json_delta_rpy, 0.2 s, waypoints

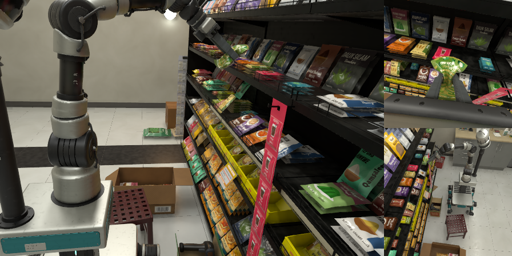R 224 -528 1215, 6 -77 -64, -100 -8 0, 33. Camera -768 -196 1311, 92 -19 -35, -18 -98 6

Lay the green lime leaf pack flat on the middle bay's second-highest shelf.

{"arm": {"position": {"x": -54.6, "y": -14.3, "z": 18.3}, "rotation": {"roll": -4.5, "pitch": -0.4, "yaw": -3.0}, "grip": 0.25}}
